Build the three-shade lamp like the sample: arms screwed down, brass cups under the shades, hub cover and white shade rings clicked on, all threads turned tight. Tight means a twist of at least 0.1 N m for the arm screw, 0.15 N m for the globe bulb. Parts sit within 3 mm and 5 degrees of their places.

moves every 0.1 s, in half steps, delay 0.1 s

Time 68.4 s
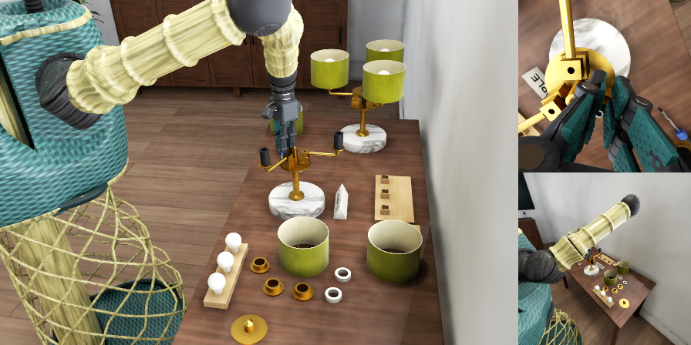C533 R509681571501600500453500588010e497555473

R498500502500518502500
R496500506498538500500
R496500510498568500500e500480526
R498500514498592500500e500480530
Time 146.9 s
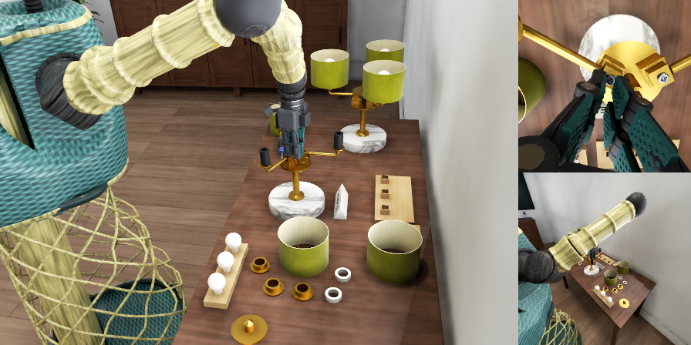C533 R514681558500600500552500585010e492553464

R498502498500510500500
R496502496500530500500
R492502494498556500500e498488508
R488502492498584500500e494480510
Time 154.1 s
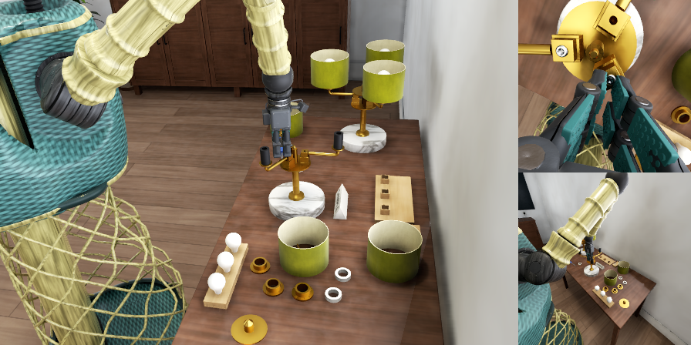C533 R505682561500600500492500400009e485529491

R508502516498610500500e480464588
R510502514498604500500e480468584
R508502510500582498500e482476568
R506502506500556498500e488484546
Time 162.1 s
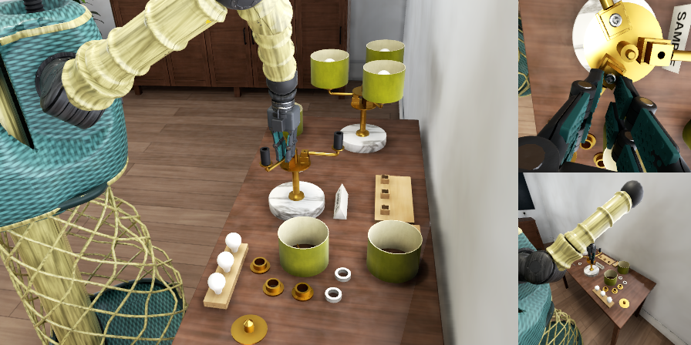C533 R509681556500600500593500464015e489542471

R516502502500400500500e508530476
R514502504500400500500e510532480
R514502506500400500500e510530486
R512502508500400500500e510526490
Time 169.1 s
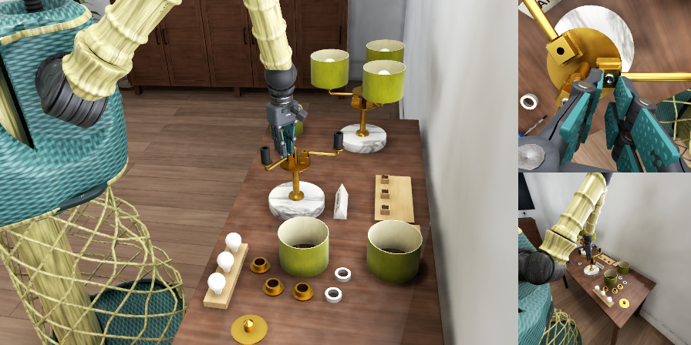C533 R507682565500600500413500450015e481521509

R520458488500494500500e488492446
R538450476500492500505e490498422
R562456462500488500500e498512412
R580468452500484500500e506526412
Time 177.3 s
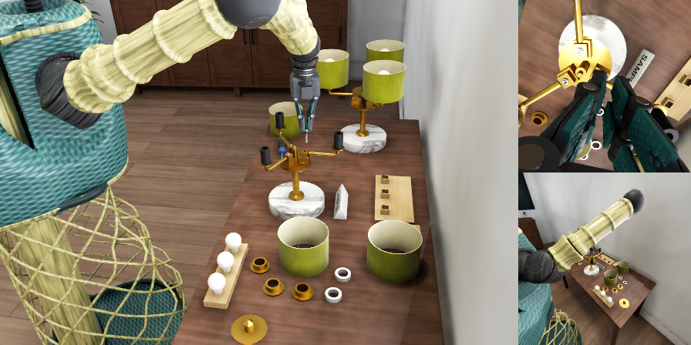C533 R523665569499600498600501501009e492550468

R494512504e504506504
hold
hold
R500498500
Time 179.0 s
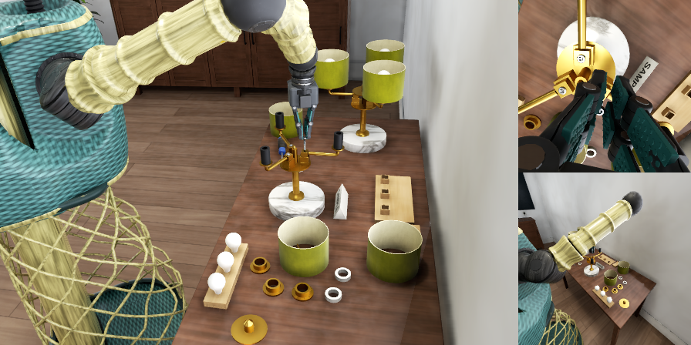C533 R523671569499600499600501505009e494552470

R498510502
hold
hold
hold
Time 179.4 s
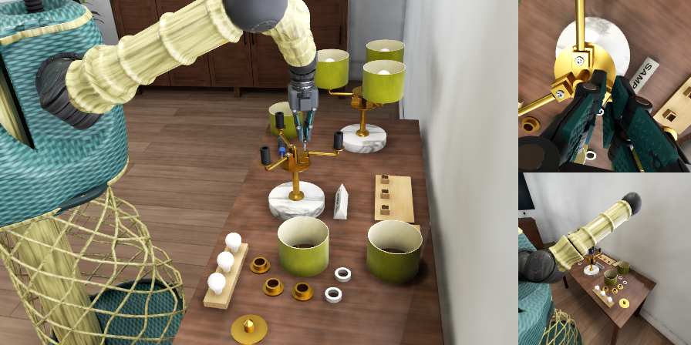C533 R523673569499600499600501505009e495553471

R500504500
R500512500
R498522500
R498528500502500498500e510518504
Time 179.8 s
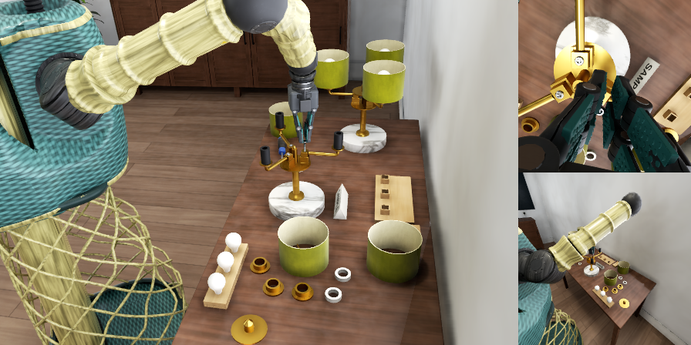C533 R523674569499600499600501505009e495553471

R498528502
R498524502
R500518500
R500508500
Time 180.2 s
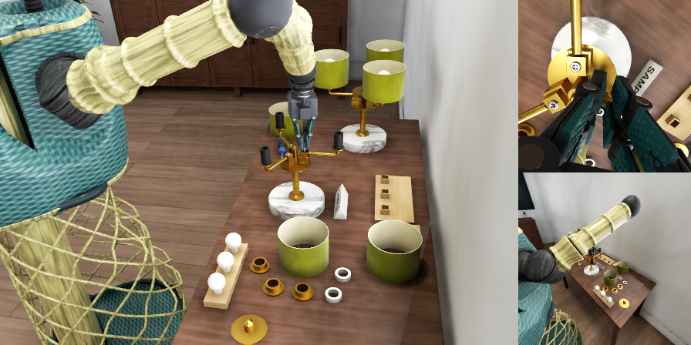C533 R522680569500600500600500505009e497556473

R500510500
hold
hold
R502508500502518500500
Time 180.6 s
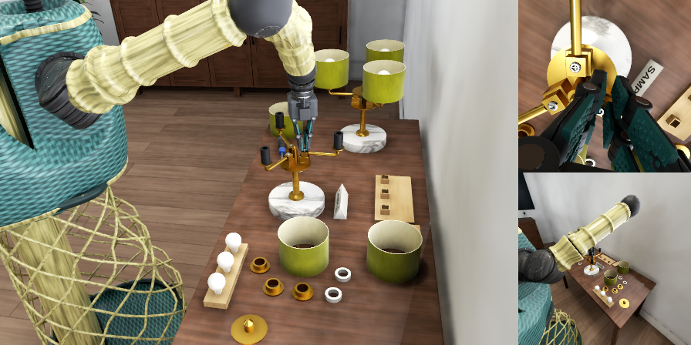C533 R522680569500600499600500505009e497556473

R506508500502542500500e500498504
R510510498500570500500e500492510
R514510496500592500500e498486516
R514510492500604500500e496480518
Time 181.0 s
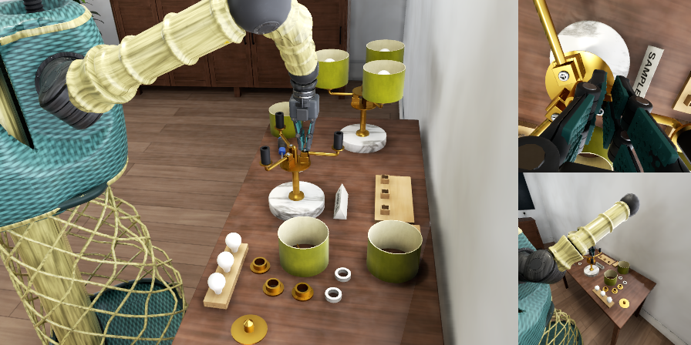C533 R524680569500600499594500467009e497554474

R514508490500606498500e494476518
R510508488500608498500e492472518
R508508486500608498500e490470522
R504508484498606498500e488466524
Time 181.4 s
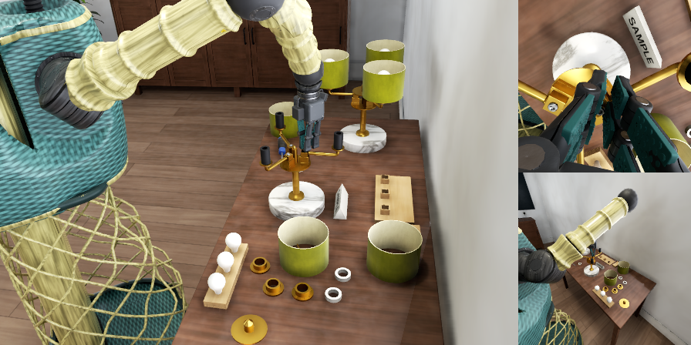C533 R527680567499600500543500410009e495549477

R502508484498606498500e488464528
R498508482498608498500e486460534
R494508484498608498500e484456542
R492508486498606500500e482454550
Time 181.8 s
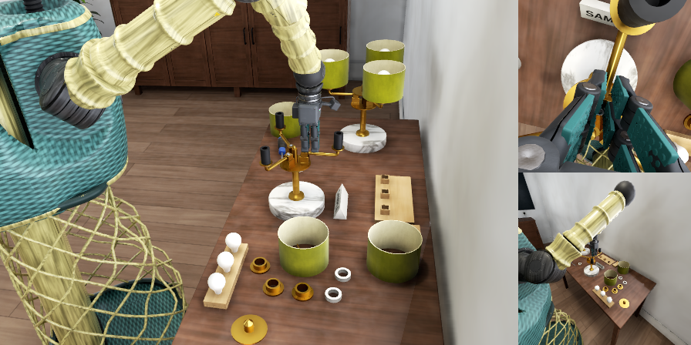C533 R527680563500600501466501406009e492542482

R490508486498606500500e482452558
R486508490498608500500e480452566
R484508492496608500500e478452576
R484508496496608500500e476454584
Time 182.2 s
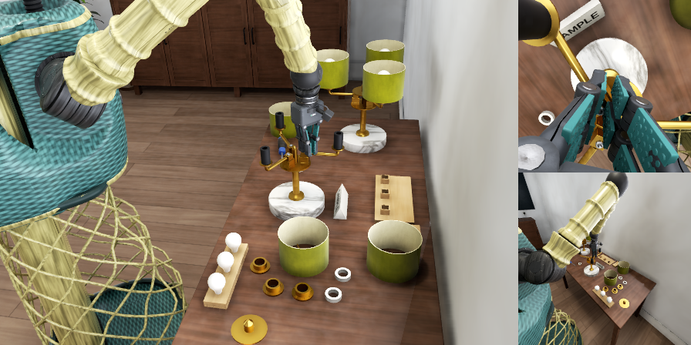C533 R524681561500600501409501458009e488532491

R484508498498602500500e476458590
R486508500498582502500e474460596
R492508500498556502500e476468594
R496506500496530500500e486484562
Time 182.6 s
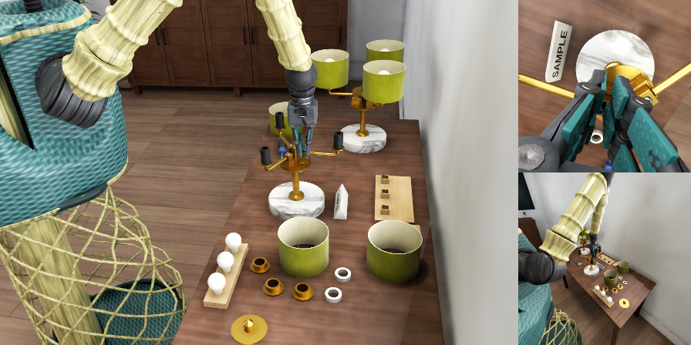C533 R521681561500600501402500522009e482522508

hold
hold
hold
R500506500498502502510
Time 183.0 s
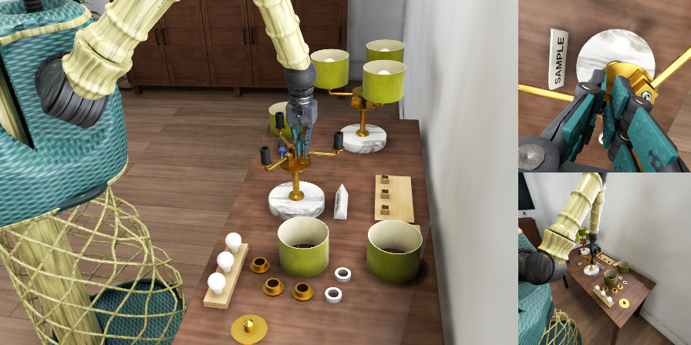C533 R521681561501600500405501530009e480520515

R500506500498500502506
R500508500500500500500
hold
R502500500500490500500e498498512
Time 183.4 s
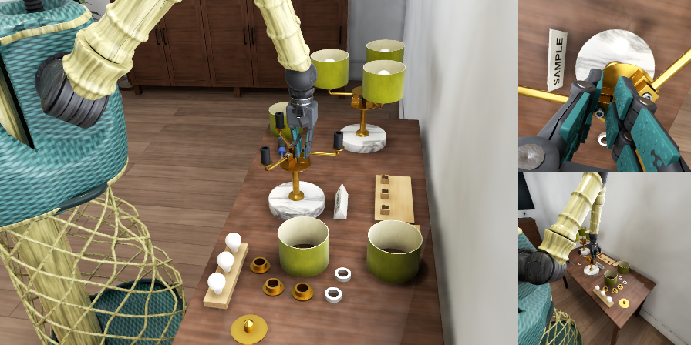C533 R521682561500600500405500530016e481520515

R506500500498472500500e498500510
R510500498498444500500
R514500500500414500500
R518502502502396500500e530536422
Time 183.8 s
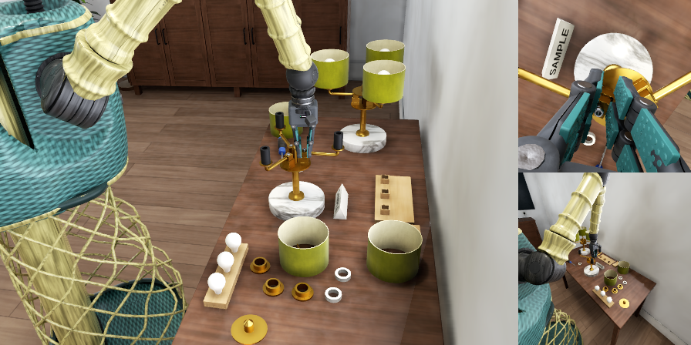C533 R522681561500600499400500500015e481521514

R516502504500390500500e532544418
R514502508500390500500e530548424
R512502512500390500500e528550434
R510502516500390500500e526548444
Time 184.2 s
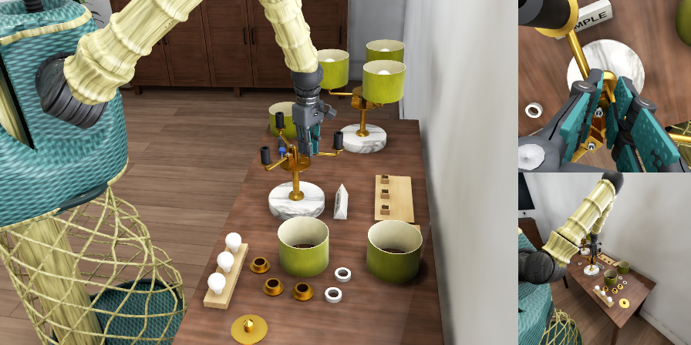C533 R526681562500600500432500427015e487530497

R508502516500390500500e524548452
R504502518500390500500e520546458
R498502518500392500500e518544464
R494502516502390500500e516540468
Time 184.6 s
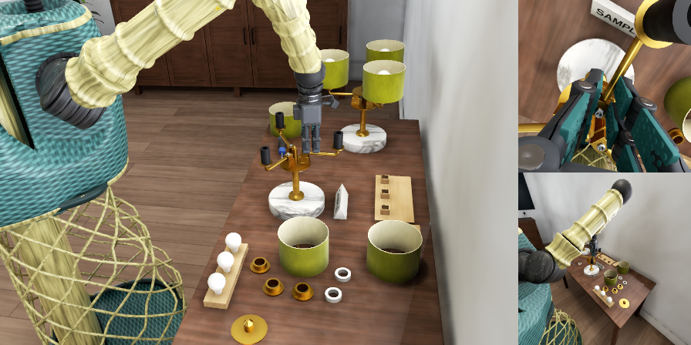C533 R527681565500600499507499400015e492540486

R492502516502390500500e514536474
R488502514500390500500e512532476
R484502512500390500500e512534478
R486502508500404500500e508528480
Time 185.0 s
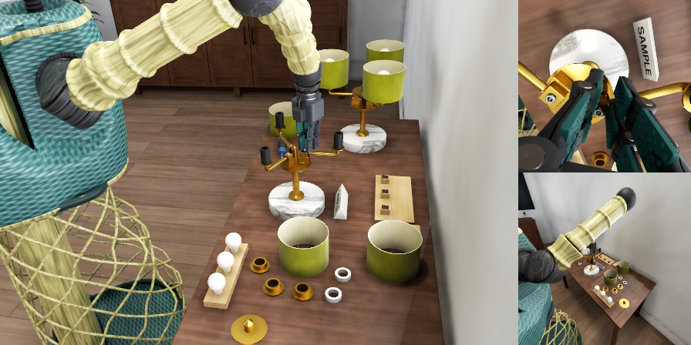C533 R526681568500600500578500437015e495548480

R490502504500430500500e506520486
R492502502500458500485
R496502502500482500500
hold
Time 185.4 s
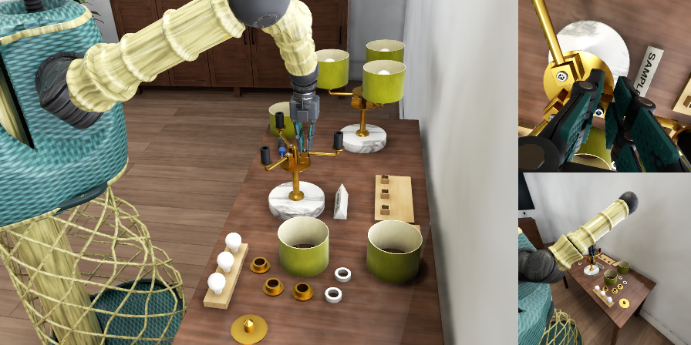C533 R524681569500600500598500478010e497552476

hold
R502502500500512500500
R506502498500530500500
R508502496500556500500e496488510
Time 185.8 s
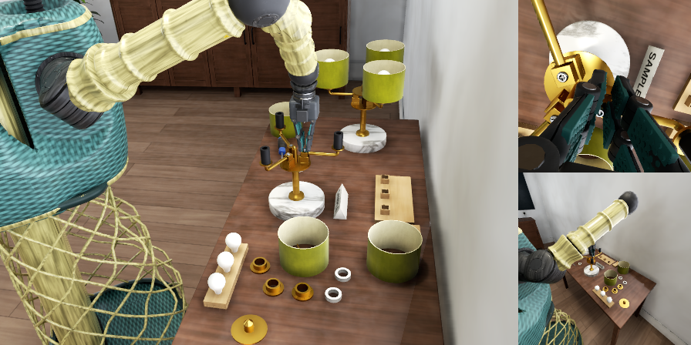C533 R524681569500600500596500473009e497552477

R512502494500586500500e494480514
R514500490500604498500e492472522
R512502486498610498500e490466526
R510500484498612498500e486462530
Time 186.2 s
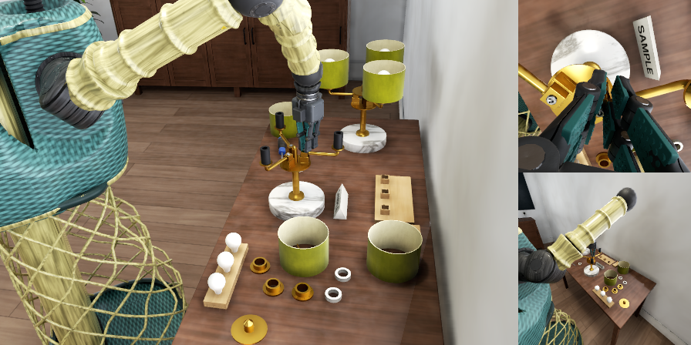C533 R526681567500600500561501421009e495548479

R506500482498612498500e484458534
R502500482498612500500e482454540
R498500482496612500500e480452548
R496500482496612500500e478450554
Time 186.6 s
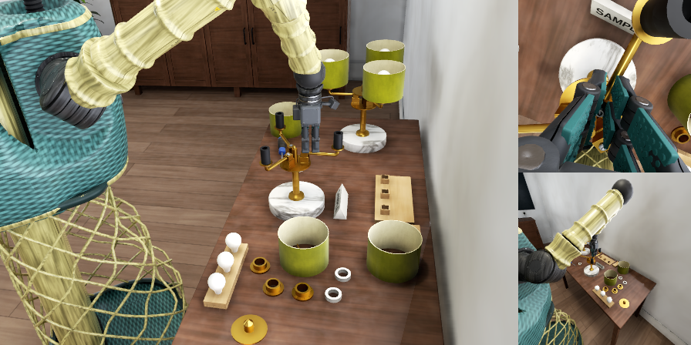C533 R527681564500600501483501402009e492540485

R492500484498612500500e476450560
R490500486498610500500e474450568
R486500488496610500500e474450574
R484500492496610500500e472454582
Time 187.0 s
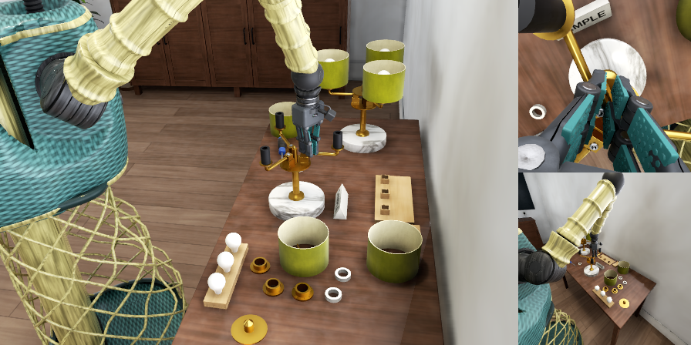C533 R525682561500600501416501446009e487530497

R484500496498610500500e470458588
R486500498498596500500e470464590
R490500500498572500500e470470590
R494500500498544500500e476480568
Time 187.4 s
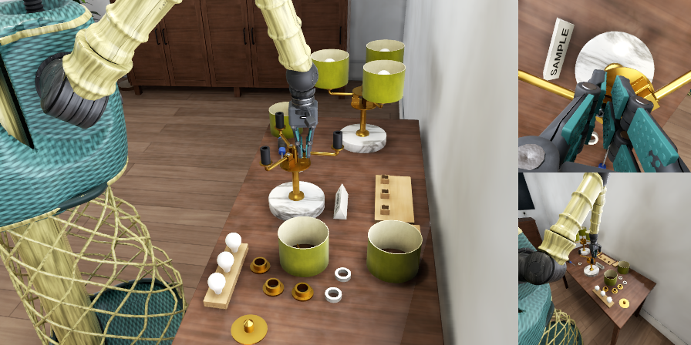C533 R522682561500600501401500517009e481521514

hold
R500498498498504500500
hold
hold
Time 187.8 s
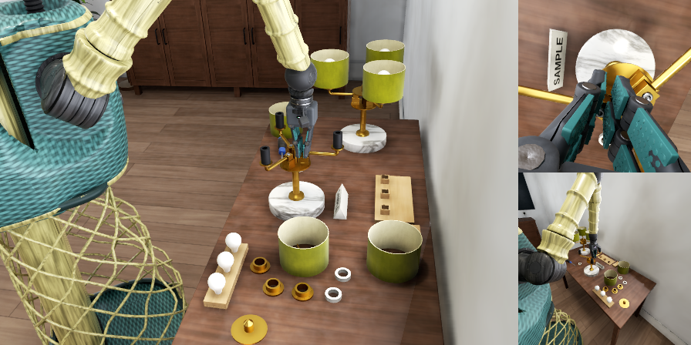C533 R521682561500600500405500530009e478518522

R500500498500500500510
R500500498500500500506
hold
hold
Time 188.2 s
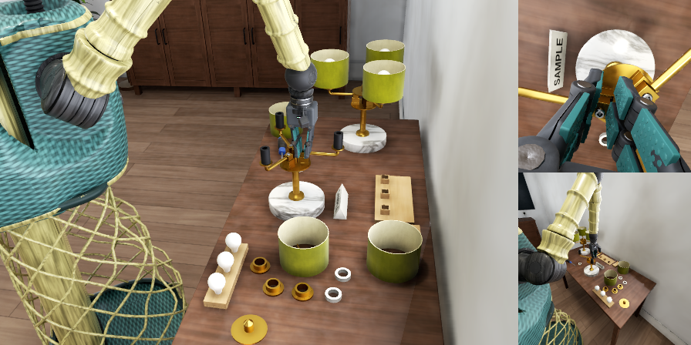C533 R521682560500600500405500530016e478518522

R502500500498488500500
R506500500500470500500
R510500500500444500500
R514502500500416500500e526522438
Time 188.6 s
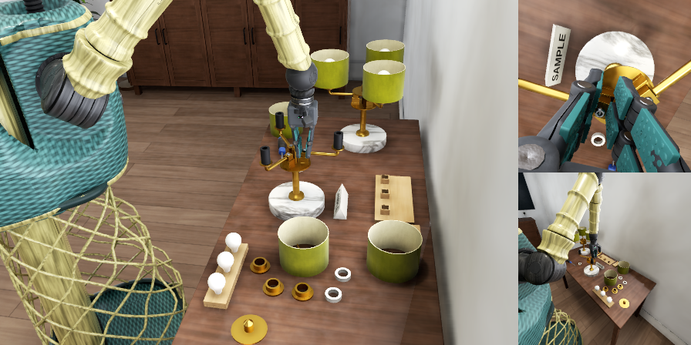C533 R522682561500600500401500515016e479519520

R516502504500396500500e532534420
R516502506500390500500e532540418
R514502508500390500500e530544424
R512502512500390500500e528546430
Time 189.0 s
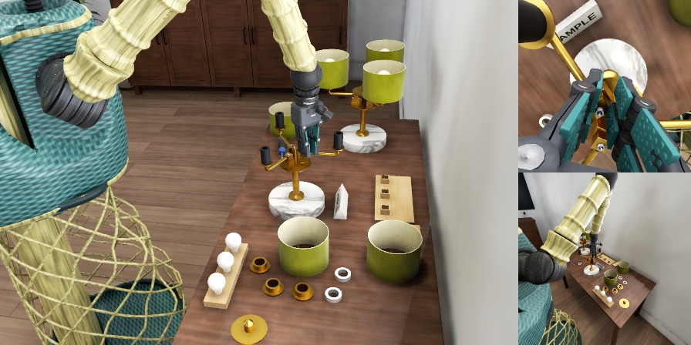C533 R525681561500600500418500443015e485525505

R510502514500390500500e526548438
R508502516500390500500e524548446
R504502518500390500500e522546454
R498502518500390500500e520544460
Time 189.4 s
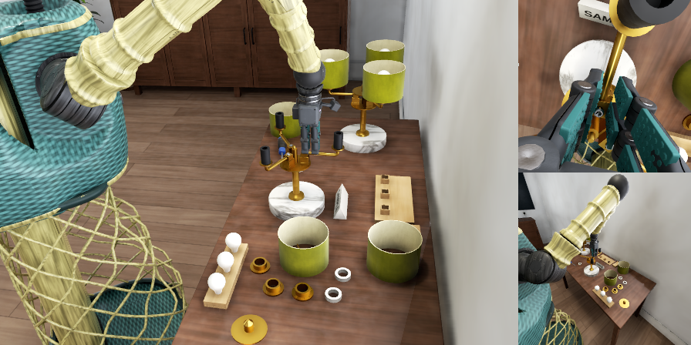C533 R527681564500600500486500401015e490536491

R494502518500390500500e518542466
R490502516500390500500e516538470
R488502514500390500500e514536472
R486502512502392500500e512534472
